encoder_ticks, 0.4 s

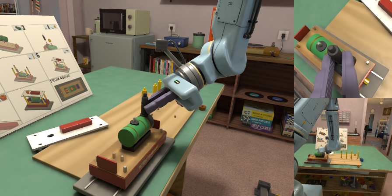R joints 23 38 -1 135 89 69 -11, 506 -30 119, 63 60 -50, 69 -72 0, 12. Torso joints 505. Camera 326 352 295, 40 -84 -36, -89 -45 4
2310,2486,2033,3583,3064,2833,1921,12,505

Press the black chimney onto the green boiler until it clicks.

2298,2467,2026,3585,3064,2809,1948,7,505
